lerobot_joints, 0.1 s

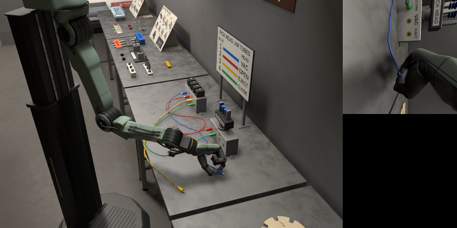R joints 10 11 89 35 -53 -101, 717 -24 913, 66 -28 -70, 41 91 2, 3, tips 22 39 128, 24 69 131, 8 54 76, -14 51 68. Torso joints 745. Base. Camera 956 -1050 1862, -34 77 -53, 92 38 -4
{"j1.pos": 9.9, "j2.pos": 10.6, "j3.pos": 88.7, "j4.pos": 34.9, "j5.pos": -52.6, "j6.pos": -100.9, "grip.pos": 3, "thumb_x.pos": 22.5, "thumb_y.pos": 39.4, "thumb_z.pos": 128.3, "index_x.pos": 24.3, "index_y.pos": 69.2, "index_z.pos": 130.6, "middle_x.pos": 8.4, "middle_y.pos": 54.4, "middle_z.pos": 76.2, "ring_x.pos": -13.7, "ring_y.pos": 51.3, "ring_z.pos": 67.6, "t1.pos": 744.5, "forward.pos": 0.0, "left.pos": 0.0, "turn_left.pos": 0.0}

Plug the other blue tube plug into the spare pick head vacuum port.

{"j1.pos": 13.4, "j2.pos": 11.1, "j3.pos": 88.2, "j4.pos": 43.7, "j5.pos": -60.5, "j6.pos": -112.2, "grip.pos": 0, "thumb_x.pos": 23.5, "thumb_y.pos": 48.4, "thumb_z.pos": 125.3, "index_x.pos": 26.4, "index_y.pos": 60.2, "index_z.pos": 126.7, "middle_x.pos": 8.4, "middle_y.pos": 54.4, "middle_z.pos": 76.1, "ring_x.pos": -13.6, "ring_y.pos": 51.3, "ring_z.pos": 67.5, "t1.pos": 744.5, "forward.pos": 0.2, "left.pos": 0.0, "turn_left.pos": 0.0}
